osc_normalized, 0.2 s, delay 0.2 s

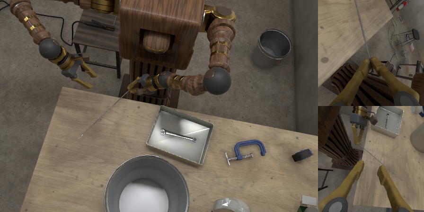R 334 -233 196, 4 61 -79, 100 -6 0, 36. L 258 -76 39, 0 -72 -69, -39 -64 66, 2. Camera 853 29 1253, -40 3 -92, -16 98 10

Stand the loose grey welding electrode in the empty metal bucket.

[0.000, 0.000, 0.000, 0.000, 0.000, 0.000, 0.27, 0.072, 0.039, 0.119, -0.038, 0.015, 0.028, 1.00]
